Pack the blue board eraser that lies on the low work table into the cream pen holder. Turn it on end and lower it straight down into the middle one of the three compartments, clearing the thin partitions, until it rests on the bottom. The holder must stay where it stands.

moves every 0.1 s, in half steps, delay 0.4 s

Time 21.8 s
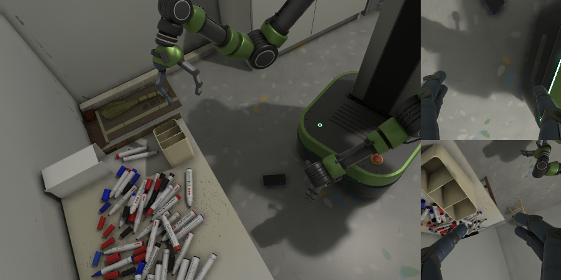C558 R456672396524575438597479513073t500454646i512544647m488544647e515690451 L567809374500600500570500572126t500575645i512426647m488426647e625709384

R572620518519534481500 L500484500
R566624516519534483500 L502484501
R561626513519534483500 L502484501
R558628509517532482500 L502484501
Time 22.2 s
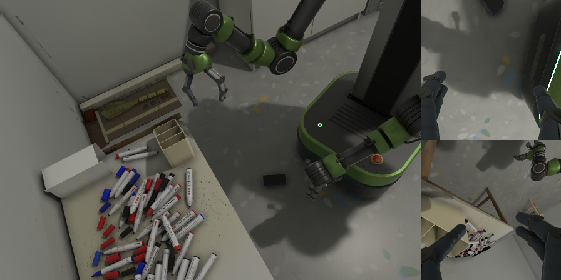C558 R471688402518580442595470489074t500454645i512545646m488545646e531702453 L567808374500600500570500572126t500575645i512426647m488426647e626710385

R553630506517532481500 L500484500
R549632504520532479500 L500484500
R547632504520532479500 L500482500
R546632501522532480500 L500482500
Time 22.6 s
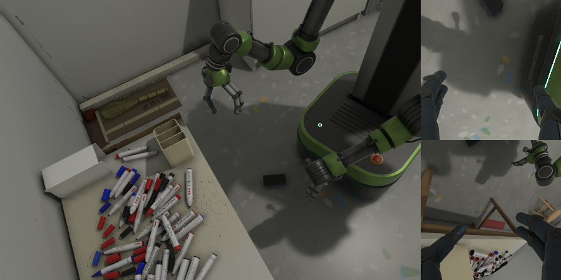C558 R482708404516583447587463467074t500454645i512545646m488545646e548710458 L567805374500600500570500572126t500575645i512426647m488426647e627710385

R546632501524532481500 L500482500
R544632500526534479500 L500484500
R542630500527534477500 L502484501
R541626497529534478500 L502486501
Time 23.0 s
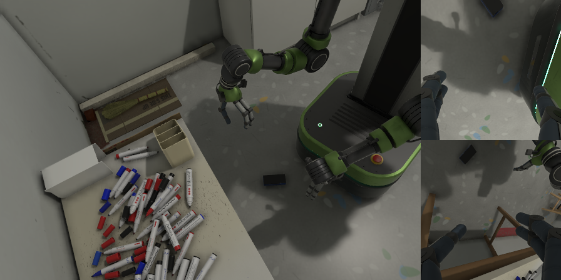C558 R490730405517587453574458448074t500454645i512545646m488545646e560713462 L567803374500600500570500572126t500575645i512426647m488426647e629710386

R539618498531532479500 L502486501
R539610498531532479500 L500486500
R537602498532532479500 L500486500
R535594497532532479500 L500488500
